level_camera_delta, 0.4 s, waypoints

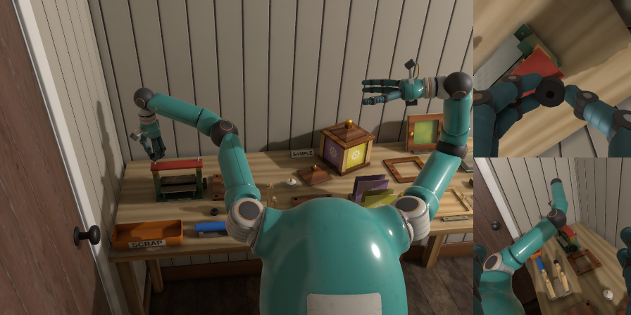R 358 584 1123, -96 19 22, 25 16 95, 126, tips 0 -75 146, 12 74 147, -12 74 147. L -331 916 1316, -1 100 0, -76 -1 64, 19, tips 0 19 145, 12 -17 146, -12 -18 146. Base. Camera 1878, -2 58 81, 100 3 0

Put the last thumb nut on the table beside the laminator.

R500500500 L502484536500568500486t500492498i500506498m500507498
